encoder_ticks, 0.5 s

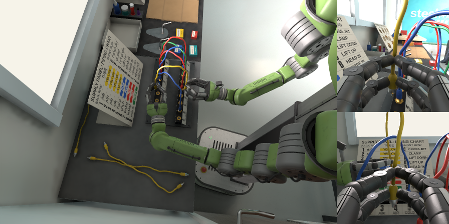R joints -39 -51 20 108 45 42 24, 405 -98 951, 98 15 13, 15 -99 1, 0, tips 18 -2 146, 18 8 148, -18 11 145, -18 -11 145. L joints -4 0 14 74 118 -77 18, 550 -60 944, 36 -93 8, -93 -36 2, 0, tips 18 8 147, 18 -5 147, -18 -11 145, -18 11 145. Torso joints 708. Base. Camera 383 388 1776, 8 -38 -92, -96 -28 3
1610,1463,2276,3273,2562,2528,2319,0,18,-2,146,18,8,148,-18,11,145,-18,-11,145,2006,2046,2205,2894,3387,1174,2255,0,18,8,147,18,-5,147,-18,-11,145,-18,11,145,708,0,0,2048

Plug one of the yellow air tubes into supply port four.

1725,1523,2223,3226,2419,2421,2526,0,19,30,122,18,-40,106,-18,-33,111,-18,33,112,2006,2154,2158,2762,3428,1030,2236,0,19,-28,122,18,41,106,-18,32,112,-18,-32,112,708,0,0,2048
